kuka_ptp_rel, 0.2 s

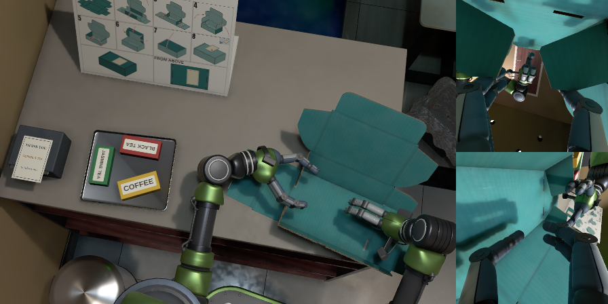R joints 1 0 119 16 -111 -75, 475 -86 64, 19 81 -56, 3 57 82, 29, tips 0 -21 142, 12 25 145, -12 25 145. L joints 8 -3 104 72 -66 -168, 489 50 90, -8 -97 -21, 100 -7 -6, 78, tips 0 46 148, 12 -50 149, -12 -50 149. Torso joints 569. Base. Camera 134 138 1365, 28 9 -96, 33 -94 0

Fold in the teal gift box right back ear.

R: PTP_REL {A1 8.57, A2 -2.92, A3 2.13, A4 4.03, A5 1.36, A6 -8.38}
R: GRIP(47.2)
R: SET_thumb({thumb_x 0.0, thumb_y -21.5, thumb_z 7.9})
R: SET_index({index_x 0.0, index_y 15.0, index_z 4.4})
R: SET_middle({middle_x 0.0, middle_y 15.0, middle_z 4.4})
L: PTP_REL {A1 -0.26, A2 -0.18, A3 -0.12, A4 0.25, A5 0.49, A6 -0.48}
L: GRIP(48.9)
L: SET_thumb({thumb_x 0.0, thumb_y -4.1, thumb_z -1.7})
L: SET_index({index_x 0.0, index_y 5.5, index_z -1.7})
L: SET_middle({middle_x 0.0, middle_y 4.7, middle_z -1.7})
